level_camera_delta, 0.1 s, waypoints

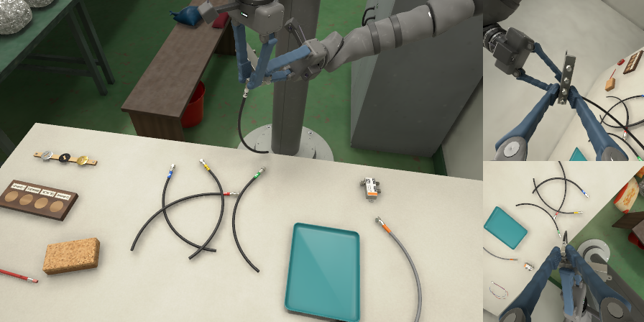R 2 454 574, -7 100 -7, -65 0 76, 10. L 28 467 607, -73 -25 -64, -46 87 18, 16. Camera 753, -3 78 62, 100 4 0

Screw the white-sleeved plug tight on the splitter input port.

R500501499501500500508 L499499502501501501484
